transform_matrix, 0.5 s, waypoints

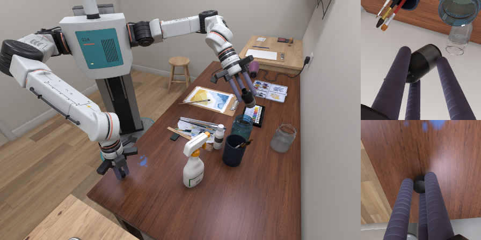R 730 10 25, 0 -1 -100, 9 100 -1, 22. L 708 523 255, 70 21 -68, -66 55 -51, 45. Camera 1165 123 614, -73 22 -65, 30 95 -2
right matrix: -0.996 0.093 0.003 0.730 0.093 0.996 -0.009 0.010 -0.004 -0.008 -1.000 0.025; gripper: 0.022
left matrix: -0.265 -0.659 0.704 0.708 -0.808 0.550 0.211 0.523 -0.527 -0.512 -0.678 0.255; gripper: 0.045

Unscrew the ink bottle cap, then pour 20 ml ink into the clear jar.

right matrix: -0.996 0.092 0.005 0.730 0.092 0.996 -0.008 0.010 -0.006 -0.008 -1.000 0.014; gripper: 0.045
left matrix: -0.484 -0.681 0.550 0.744 -0.627 0.708 0.325 0.632 -0.611 -0.188 -0.769 0.250; gripper: 0.035
